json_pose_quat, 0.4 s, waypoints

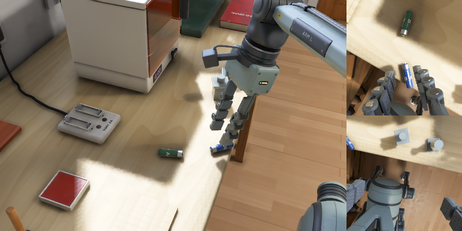R 475 -81 1079, 0 0 -100, 0 -100 0, 116. L 519 113 943, 20 19 -96, 66 -75 -1, 32. Camera 440 620 1433, 25 -70 -67, -94 -35 1
{"right": {"position": [0.475, -0.081, 1.079], "rotation": [0.000, -1.000, 0.000, -0.001], "gripper": 0.116}, "left": {"position": [0.519, 0.113, 0.943], "rotation": [0.051, -0.927, -0.348, -0.129], "gripper": 0.032}}

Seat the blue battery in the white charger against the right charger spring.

{"right": {"position": [0.475, -0.080, 1.079]}, "left": {"position": [0.521, 0.110, 0.903], "rotation": [0.050, -0.926, -0.351, -0.129]}}
